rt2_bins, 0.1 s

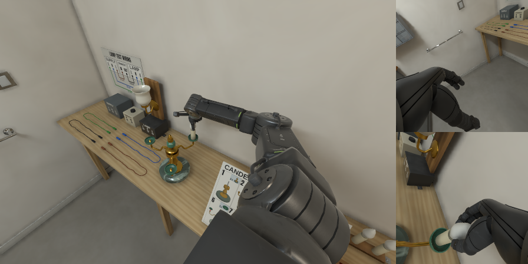R 518 -571 1060, -1 2 -100, 61 -79 -2, 21, tips 10 19 104, 20 54 105, 5 53 105, -8 33 51, -18 33 46. L 402 299 1098, 0 -27 -96, -100 -1 0, 65, tips 13 -1 104, 20 -78 106, 5 -78 105, -8 -34 55, -18 -33 50. Base. Head -53 41. Camera 104 -69 1594, 45 -60 -66, -79 -61 0

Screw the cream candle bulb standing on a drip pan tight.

0 128 128 128 128 127 125 235 128 128 128 128 128 128 128 128 128 128 128 127 128 128 128 128 128 128 128 128 128 49 128 128 128 128 128 128 128 128 128 128 128 128 128 128 128 128 128 128 128 128
